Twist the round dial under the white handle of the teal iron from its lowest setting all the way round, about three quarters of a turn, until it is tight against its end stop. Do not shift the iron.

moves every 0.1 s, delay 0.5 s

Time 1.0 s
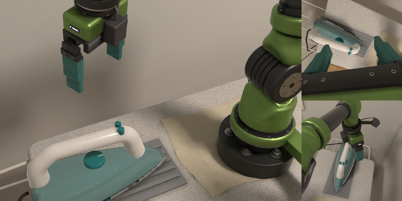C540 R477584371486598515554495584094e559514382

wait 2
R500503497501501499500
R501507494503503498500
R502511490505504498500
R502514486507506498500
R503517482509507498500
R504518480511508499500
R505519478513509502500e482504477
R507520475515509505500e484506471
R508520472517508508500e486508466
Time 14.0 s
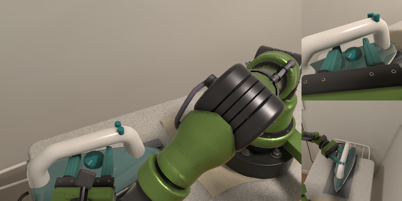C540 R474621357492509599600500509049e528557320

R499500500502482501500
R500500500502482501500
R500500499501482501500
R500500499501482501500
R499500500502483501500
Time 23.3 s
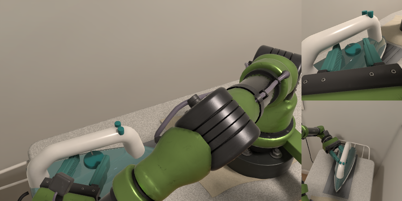C540 R473621351518513598598500482049e522567318

R510481472484491499540
R509478475484493498527
R509478479483494498500
R507481485485496498500
R505485490488497498500
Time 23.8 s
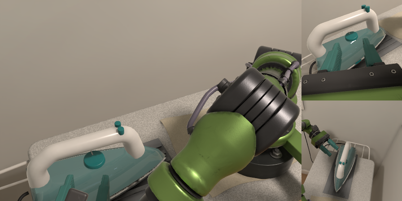C540 R475616335497531595600500504060e531555320

R503492495493498499500
R501497499
hold
R500500501500501500500
hold
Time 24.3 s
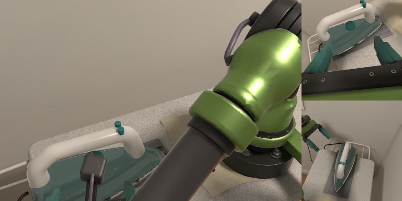C540 R480606324488558581599500515094e537540329

hold
hold
hold
hold
hold
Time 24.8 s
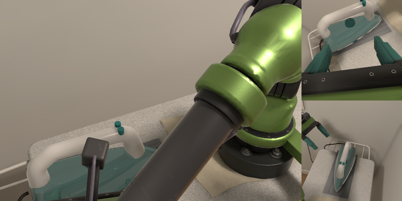C540 R481604323487561578599500516094e538539330

hold
hold
hold
hold
hold
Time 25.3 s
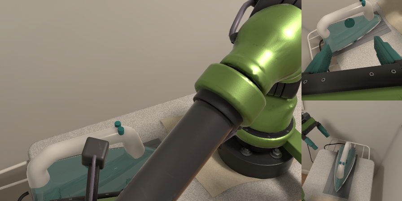C540 R481604323488561578599500516094e538539330

hold
hold
hold
hold
hold
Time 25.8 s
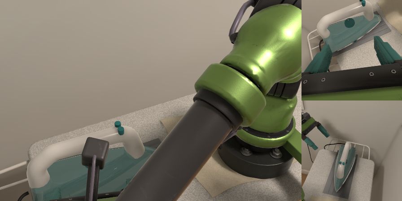C540 R481604323488561578599500516094e538539330

done
